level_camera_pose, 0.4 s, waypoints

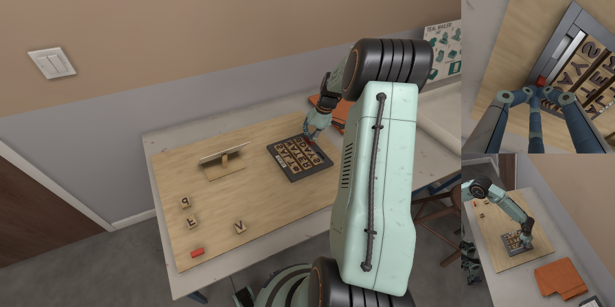R 336 649 595, -1 100 1, -91 0 -41, 0, tips 0 -10 147, 3 2 144, -8 -2 145. Base. Camera 711, 0 79 62, 100 0 0
R584662399499600501409500459000t500500500i500500500m500500500 B500500500

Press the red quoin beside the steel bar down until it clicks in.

R584664397499600500409500459036t500528481i471483474m535486473
